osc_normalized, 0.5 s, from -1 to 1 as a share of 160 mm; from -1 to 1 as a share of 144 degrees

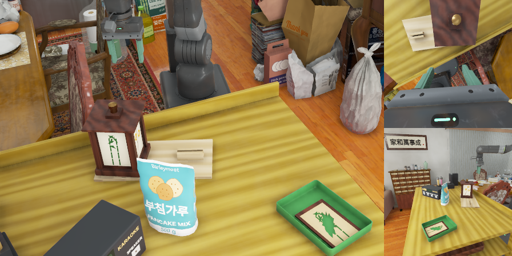R 390 -226 1181, -1 0 -100, -25 -97 0, 69. Camera 1730 -189 1906, -80 8 -60, 15 99 -8

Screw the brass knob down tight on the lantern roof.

done
